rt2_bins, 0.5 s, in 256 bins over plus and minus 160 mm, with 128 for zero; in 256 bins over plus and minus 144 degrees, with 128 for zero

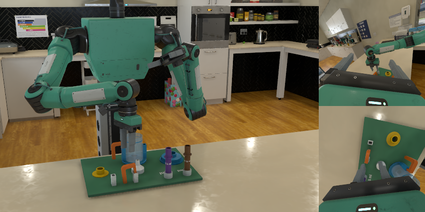R 655 -133 1022, 5 -4 -100, -95 -30 -3, 40. L 489 59 1297, 53 -85 -7, -78 -45 -43, 110. Base. Camera 1792 -449 1515, -90 34 -28, 36 93 0

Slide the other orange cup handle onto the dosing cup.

0 143 132 107 133 130 111 163 128 128 128 128 128 128 0 128 128 128
